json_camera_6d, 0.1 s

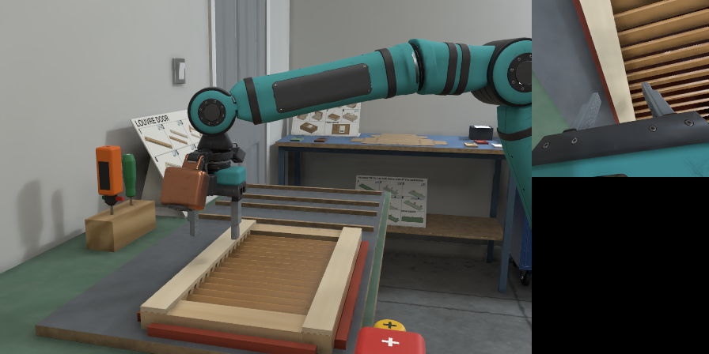R -96 100 961, 0 98 20, 97 5 -25, 70. Camera 387, 0 -98 -20
{"arm": {"position": [-0.096, 0.100, 0.961], "rotation": [0.259, -0.189, 0.947, 0.966, 0.053, -0.254], "gripper": 0.070}}

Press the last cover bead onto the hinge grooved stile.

{"arm": {"position": [-0.061, 0.043, 0.976], "rotation": [0.260, -0.190, 0.947, 0.966, 0.053, -0.254], "gripper": 0.070}}
